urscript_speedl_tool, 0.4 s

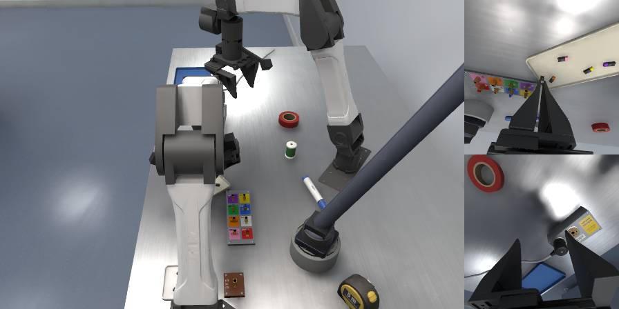R 33 572 947, -1 100 0, -64 0 -77, 75. L -56 641 644, 26 96 0, -4 1 100, 5. Camera 687, 0 66 76, 100 0 0

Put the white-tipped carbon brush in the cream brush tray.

speedl(in_tool([0.000, 0.000, 0.000, 0.00, 0.00, 0.00]), a=5) # right
rq_move(0) # right
speedl(in_tool([0.007, 0.005, 0.007, 0.00, 0.00, 0.00]), a=5) # left
rq_move(255) # left
